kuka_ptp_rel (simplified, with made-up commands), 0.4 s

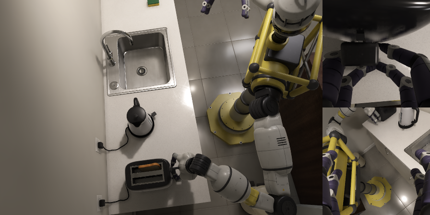R joints 87 31 -29 119 -59 87 -64, 391 -51 471, -10 79 -60, 95 -9 -29, 202, tips 29 -117 235, 29 116 235, -29 116 235, -29 -116 235. L joints 111 121 -93 129 86 -91 128, 363 796 39, 32 5 -94, 47 -87 12, 16, tips 29 20 234, 29 -21 234, -29 -10 231, -29 10 230. Torso joints 580. Camera 316 952 1527, 18 -31 -93, -93 -36 -6

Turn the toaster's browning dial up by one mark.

L: PTP_REL {A1 -4.57, A2 -6.68, A3 0.79, A4 4.84, A5 -9.60, A6 -7.27, A7 6.75}
L: GRIP(1.3)
L: SET_thumb({thumb_x 0.0, thumb_y 2.0, thumb_z 1.6})
L: SET_index({index_x 0.0, index_y -2.5, index_z 1.3})
L: SET_middle({middle_x 0.0, middle_y -2.6, middle_z 1.2})
L: SET_ring({ring_x 0.0, ring_y 2.1, ring_z 1.1})
